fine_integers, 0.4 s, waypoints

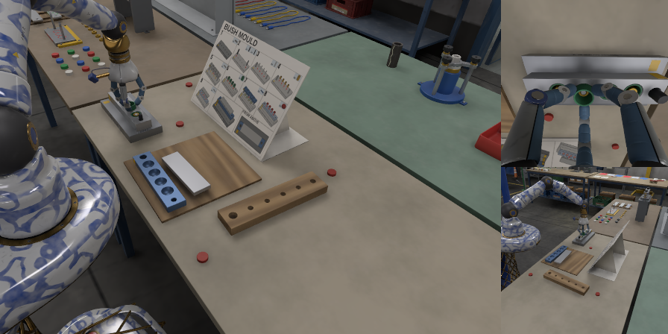R 492 364 71, 1 0 -100, 65 76 1, 29, tips 0 -23 146, 18 10 147, -21 12 146. Base. Camera -30 -622 707, 57 50 -64, 68 -73 3
49179,36429,7145,10786,29426,118,2934,0,-2275,14642,1820,1046,14670,-2108,1202,14602,0,0,0

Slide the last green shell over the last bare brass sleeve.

48835,35540,9305,10743,29442,90,4503,0,-3242,14638,2801,1596,14662,-2990,1656,14597,-94,-40,0
